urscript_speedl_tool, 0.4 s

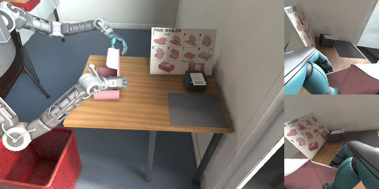R -114 698 815, -2 67 74, 100 -2 5, 34, tips 15 22 124, 21 71 126, 4 71 125, -13 72 122. L -130 697 1087, 5 67 -74, -100 2 -5, 31, tips 15 -24 124, 21 -70 125, 4 -71 125, -13 -72 122. Base. Camera 861, 2 70 72, 100 -2 0

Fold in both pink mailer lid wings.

speedl(in_tool([0.000, 0.000, 0.000, 0.00, 0.00, 0.00]), a=5) # right
rq_move(210) # right
set_thumb([0.000, 0.014, 0.000]) # right
set_index([0.000, -0.021, 0.000]) # right
set_middle([0.000, -0.017, 0.000]) # right
set_ring([0.000, -0.017, 0.000]) # right
speedl(in_tool([0.000, 0.000, 0.000, 0.00, 0.00, 0.00]), a=5) # left
rq_move(202) # left
set_thumb([0.000, -0.013, 0.000]) # left
set_index([0.000, 0.014, 0.001]) # left
set_middle([0.000, 0.017, 0.000]) # left
set_ring([0.000, 0.020, 0.000]) # left
set_base([0.000, 0.000, 0.000])
